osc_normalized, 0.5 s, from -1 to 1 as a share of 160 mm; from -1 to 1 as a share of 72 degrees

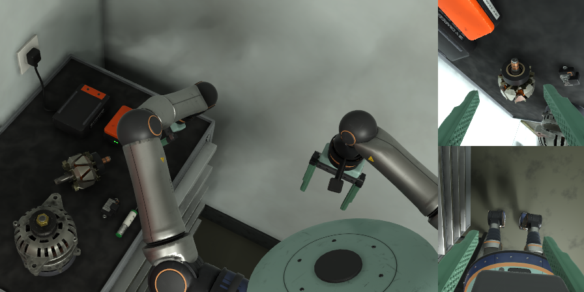R 344 45 346, 0 0 -100, 0 -100 0, 80. L 398 529 148, -34 59 -73, -47 -78 -41, 80. Camera -424 66 1418, 57 17 -80, 44 -89 12

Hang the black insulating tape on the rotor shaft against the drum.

done
